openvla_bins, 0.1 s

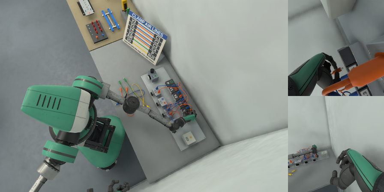R -120 462 1004, 25 -35 90, 97 9 -23, 13, tips 17 27 107, 17 67 108, 6 43 74, -10 41 66, -22 39 60. L 350 100 1385, 23 -75 62, -97 -24 7, 1, tips 19 -35 107, 20 -56 110, 7 -45 63, -10 -44 56, -22 -42 51. Base. Camera 1425, 0 -37 -93

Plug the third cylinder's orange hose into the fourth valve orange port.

128 128 128 128 128 128 35 128 128 128 128 128 128 128 128 128 128 128 128 128 128 128 126 129 128 128 128 128 0 128 128 128 128 128 128 128 128 128 128 128 128 128 128 128 129 129 128
